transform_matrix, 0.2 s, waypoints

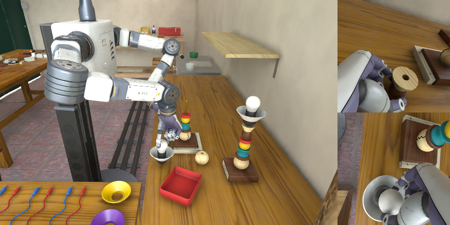R 450 -318 94, -18 -47 -86, 32 80 -50, 25, tips 15 19 124, 15 73 126, 7 45 63, -10 42 56, -22 41 52. L 425 -17 20, 26 -78 -57, -95 -31 0, 17, tips 16 -24 124, 16 -68 125, 7 -45 63, -10 -43 56, -22 -41 51. Base. Camera 576 -1014 588, -13 89 -45, 99 15 1
right matrix: -0.931 0.318 -0.178 0.450 0.365 0.804 -0.469 -0.318 -0.006 -0.502 -0.865 0.094; gripper: 0.025; thumb: 0.015 0.019 0.124; index: 0.015 0.073 0.126; middle: 0.007 0.045 0.063; ring: -0.010 0.042 0.056; little: -0.022 0.041 0.052
left matrix: 0.176 -0.950 0.258 0.425 -0.544 -0.313 -0.779 -0.017 0.821 -0.003 -0.572 0.020; gripper: 0.017; thumb: 0.016 -0.024 0.124; index: 0.016 -0.068 0.125; middle: 0.007 -0.045 0.063; ring: -0.010 -0.043 0.056; little: -0.022 -0.041 0.051
base: 0.000 0.000 0.000

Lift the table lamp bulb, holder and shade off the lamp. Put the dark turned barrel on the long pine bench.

right matrix: -0.931 0.319 -0.175 0.450 0.364 0.805 -0.469 -0.317 -0.008 -0.501 -0.866 0.086; gripper: 0.010; thumb: 0.016 0.033 0.121; index: 0.017 0.058 0.122; ring: -0.010 0.042 0.057; little: -0.021 0.041 0.052
left matrix: 0.177 -0.950 0.258 0.425 -0.544 -0.313 -0.779 -0.017 0.820 -0.003 -0.572 0.020; gripper: 0.003; thumb: 0.017 -0.038 0.121; index: 0.017 -0.055 0.121; little: -0.021 -0.041 0.052
